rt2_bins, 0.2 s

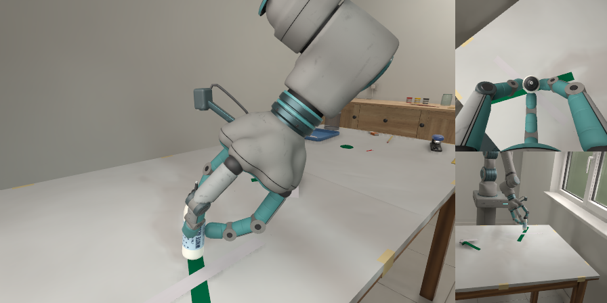R 515 186 90, 43 41 -80, 31 -90 -29, 24, tips 0 -25 179, 22 13 178, -12 7 174. Camera 234 389 293, 73 -63 -27, -66 -75 1

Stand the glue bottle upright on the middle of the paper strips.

0 124 128 113 128 128 129 243 128 128 128 128 128 128 128 128 128
